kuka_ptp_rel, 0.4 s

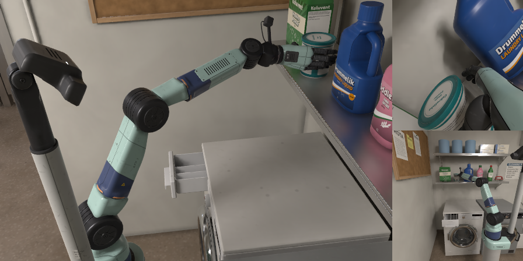R joints 63 32 3 48 121 -31 -39, 341 -738 1346, 64 -75 -17, -76 -65 0, 96, tips 15 -27 115, 21 120 115, 4 119 117, -12 120 114, -27 111 98. Camera -776 -255 1801, 83 -6 -55, -10 -99 -5

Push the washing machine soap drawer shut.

PTP_REL {A1 -3.32, A2 -10.45, A3 -2.51, A4 14.03, A5 -5.40, A6 0.58, A7 7.42}
SET_thumb({thumb_x 0.4, thumb_y 1.3, thumb_z 0.3})
